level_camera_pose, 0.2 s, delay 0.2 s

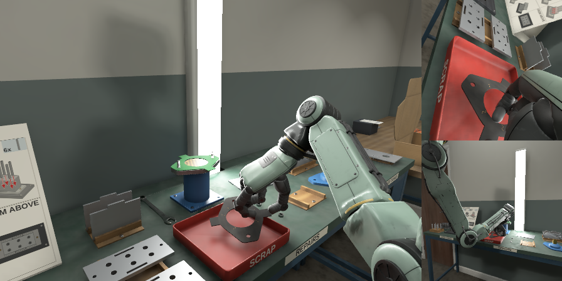R 122 353 572, 5 98 19, -98 8 -17, 16, tips 23 31 129, 23 80 131, 8 53 81, -13 50 72. Base. Camera 396, 0 28 96, 100 0 0
R530588393505598519402508483016t500500500i500500500m500500500r500500500 B500500500

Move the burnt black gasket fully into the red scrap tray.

R525588388502599513400502498001t500503499i501496499m500500498r500500499
